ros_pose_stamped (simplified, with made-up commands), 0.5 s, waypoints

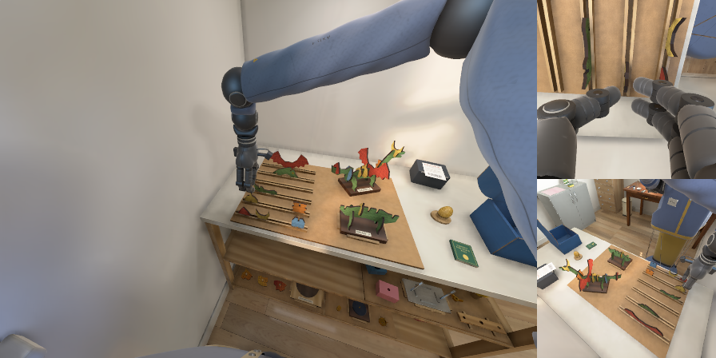R 615 245 117, -2 0 -100, -100 -1 2, 14, tips 0 -19 176, 15 18 178, -15 18 178. Base. Camera 138 24 579, 73 23 -64, 29 -96 0
pose: {position: {x: 0.6146, y: 0.2451, z: 0.1174}, orientation: {x: 0.712, y: -0.702, z: -0.008, w: 0.005}}
gripper: {position: 0.0141}
thumb: {thumb_x: 0.0000, thumb_y: -0.0190, thumb_z: 0.1763}
index: {index_x: 0.0152, index_y: 0.0175, index_z: 0.1777}
middle: {middle_x: -0.0152, middle_y: 0.0176, middle_z: 0.1782}
base: {forward: 0.0000, left: 0.0000, turn_left: 0.000}

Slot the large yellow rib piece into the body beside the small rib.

pose: {position: {x: 0.6139, y: 0.2467, z: 0.0623}, orientation: {x: 0.707, y: -0.708, z: -0.007, w: 0.001}}
gripper: {position: 0.0197}
thumb: {thumb_x: 0.0000, thumb_y: -0.0221, thumb_z: 0.1763}
index: {index_x: 0.0152, index_y: 0.0205, index_z: 0.1777}
middle: {middle_x: -0.0152, middle_y: 0.0206, middle_z: 0.1782}
